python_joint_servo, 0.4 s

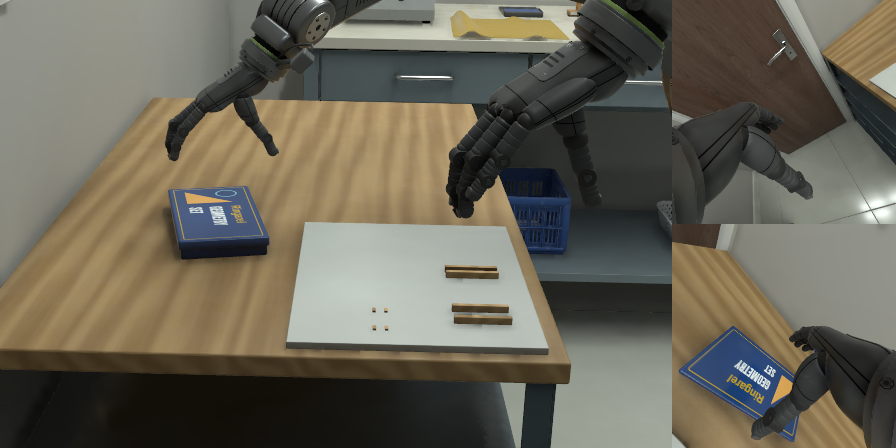R joints 107 43 -120 86 76 -44 48, 644 -233 99, 0 0 -100, 100 7 0, 81, tips 13 -22 96, 18 101 97, 4 102 98, -11 102 95, -24 98 77. L joints 16 98 2 123 86 -70 36, 436 365 236, 0 0 -100, -100 0 0, 81, tips 13 10 103, 18 -89 104, 3 -90 105, -11 -90 102, -24 -88 86. Torso joints 699. Base. Camera 673 1121 486, -12 -94 -33, -99 12 2
right.servo_j([1.862, 0.754, -2.089, 1.496, 1.330, -0.775, 0.844])
right.gripper.move(0.081)
right.move_thumb(0.013, -0.022, 0.096)
right.move_index(0.018, 0.101, 0.097)
right.move_middle(0.004, 0.102, 0.098)
right.move_ring(-0.011, 0.102, 0.095)
right.move_little(-0.024, 0.098, 0.077)
left.servo_j([0.278, 1.718, 0.042, 2.154, 1.504, -1.220, 0.626])
left.gripper.move(0.081)
left.move_thumb(0.013, 0.010, 0.103)
left.move_index(0.018, -0.089, 0.104)
left.move_middle(0.003, -0.090, 0.105)
left.move_ring(-0.011, -0.090, 0.102)
left.move_little(-0.024, -0.088, 0.086)
torso.move(0.699)
base.move(0.000, 0.000, 0.000)

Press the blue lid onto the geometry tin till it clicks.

finish()
